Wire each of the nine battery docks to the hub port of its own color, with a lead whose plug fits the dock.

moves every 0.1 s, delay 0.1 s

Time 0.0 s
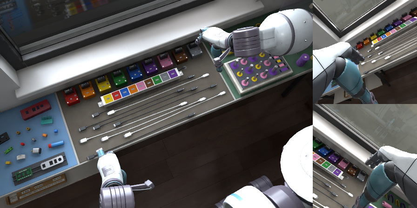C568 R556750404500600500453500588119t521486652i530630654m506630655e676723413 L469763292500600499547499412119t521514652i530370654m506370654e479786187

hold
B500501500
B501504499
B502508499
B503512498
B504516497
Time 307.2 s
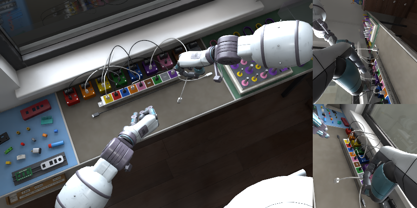C568 R537771393498600499406499535000t523549634i528564636m509556578e659666360 L492777353482566573408515464013t521465653i523418655m509446593e410752213

R531473514499484500500e532520481 L540502527500510500500
R534472515500483500500 L543502529500511500500
R534468516500482500500 L544499531500511500500
R534470515500482499500 L544503530499511499500
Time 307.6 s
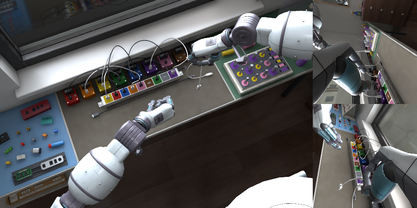C568 R550758399498600499401498512000t523549634i528564636m509556578e672670352 L510777365493565575403515479013t521465653i523418655m509446593e414756232

R533469515500482499500 L544502530500511499500
R531466515500482499500e506496495 L544500531500510500500
R528462513500483499500e502492498 L545499531500508500500
R523458511500485499500e499490500 L546498530500507500500
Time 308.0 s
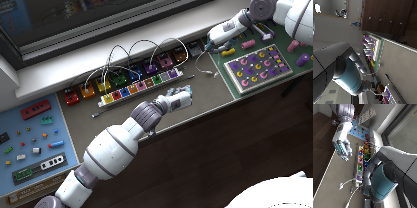C568 R564744405499600500401499485000t523549634i528564636m509556578e678671347 L530778378505566575401515493013t521465653i523418655m509446593e422755255

R517456508499487499500e497490502 L546498530500506499500
R510455505499489498500e495488503 L544496530500504499500
R504456502500491498500e493486504 L543497528500503500500
R501458501500494499500e494487503 L539495526500502500500
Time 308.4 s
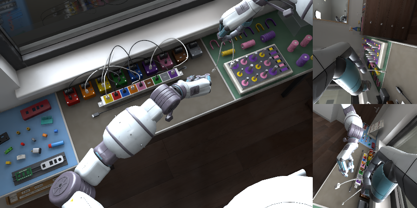C568 R570726408499600500406499467000t523549634i528564636m509556578e678667347 L550778391511566574401515501013t521465653i523418655m509446593e435756274

R500466500499496499500e494489503 L531497520
R500480500499497499500e495494503 L520500512
R499490501e497496502 L509498505
R499498500 L501499501
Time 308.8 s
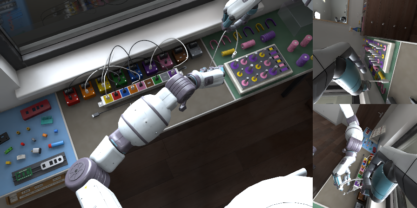C568 R571713408499600500408499461000t523549634i528564636m509556578e676663348 L562776399512566574401515502013t521465653i523418655m509446593e446756285

hold
hold
hold
hold
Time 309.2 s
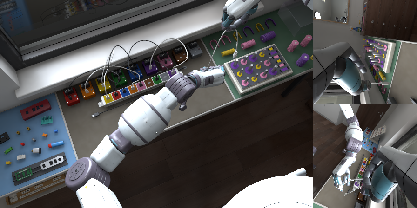C568 R570713408500600500408500461000t523549634i528564636m509556578e676662348 L561776398512566574401515502013t521465653i523418655m509446593e447756286

hold
R500500500 L500500500
hold
hold
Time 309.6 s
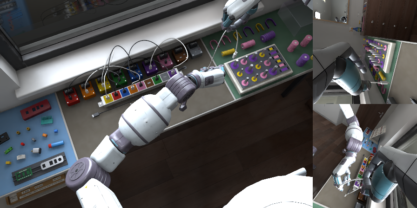C568 R571714408500600500408500461000t523549634i528564636m509556578e676662348 L561776398512566574401515502013t521465653i523418655m509446593e447756286

hold
hold
hold
hold
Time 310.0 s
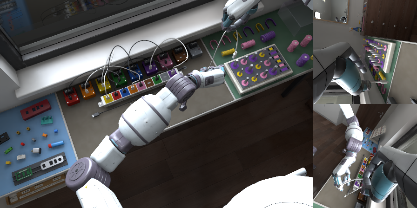C568 R571714408500600500408500461000t523549634i528564636m509556578e676662348 L561776398512566574401515502013t521465653i523418655m509446593e447756286

hold
hold
hold
hold
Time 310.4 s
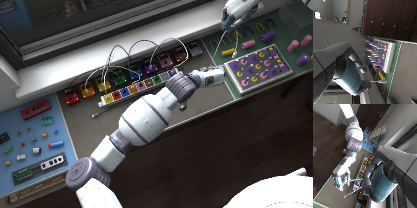C568 R571714408500600500408500461000t523549634i528564636m509556578e676662348 L561776398512566574401515502013t521465653i523418655m509446593e447756286

hold
hold
hold
hold
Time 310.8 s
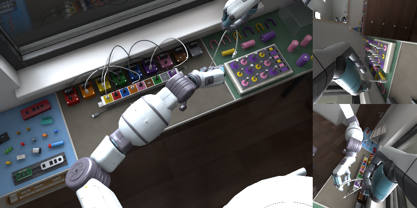C568 R571714408500600500408500461000t523549634i528564636m509556578e676662348 L561776398512566574401515502013t521465653i523418655m509446593e447756286

hold
hold
L502504503500496500500
L505509506500491501500
